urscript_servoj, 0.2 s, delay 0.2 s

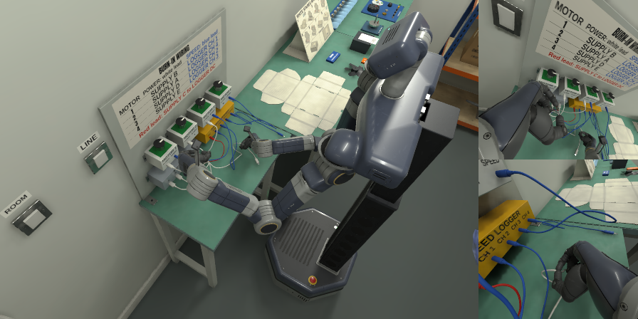R joints -57 23 19 66 -54 -81 149, 517 -16 47, 65 15 -74, 5 -99 -16, 0, tips 17 39 107, 19 51 108, 7 45 63, -10 43 56, -22 42 51. L joints 49 45 -9 92 67 -105 39, 498 314 370, 9 -87 -49, -94 -24 26, 11, tips 17 -29 106, 17 -65 108, 7 -44 74, -10 -40 66, -22 -39 60. Torso joints 667. Base. Camera 72 810 1216, 28 -51 -81, -86 -51 2
servoj([-0.9919, 0.3969, 0.3374, 1.1462, -0.9410, -1.4057, 2.5946]) # right
rq_move(255) # right
set_thumb([0.017, 0.039, 0.107]) # right
set_index([0.019, 0.051, 0.108]) # right
set_middle([0.007, 0.045, 0.063]) # right
set_ring([-0.010, 0.043, 0.056]) # right
set_little([-0.022, 0.042, 0.051]) # right
servoj([0.8545, 0.7785, -0.1574, 1.6070, 1.1678, -1.8328, 0.6885]) # left
rq_move(227) # left
set_thumb([0.017, -0.029, 0.106]) # left
set_index([0.017, -0.065, 0.108]) # left
set_middle([0.007, -0.044, 0.074]) # left
set_ring([-0.010, -0.040, 0.066]) # left
set_little([-0.022, -0.039, 0.060]) # left
set_torso([0.667])
set_base([0.000, 0.000, 0.0000])

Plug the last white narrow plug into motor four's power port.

servoj([-0.9749, 0.4061, 0.3413, 1.1120, -0.9310, -1.3817, 2.5816]) # right
rq_move(254) # right
set_thumb([0.019, 0.051, 0.099]) # right
set_index([0.022, 0.040, 0.100]) # right
set_middle([0.007, 0.044, 0.063]) # right
set_little([-0.021, 0.042, 0.051]) # right
set_middle([0.007, -0.044, 0.073]) # left
set_ring([-0.010, -0.040, 0.065]) # left
set_little([-0.021, -0.039, 0.060]) # left
set_base([0.000, 0.000, -0.0001])
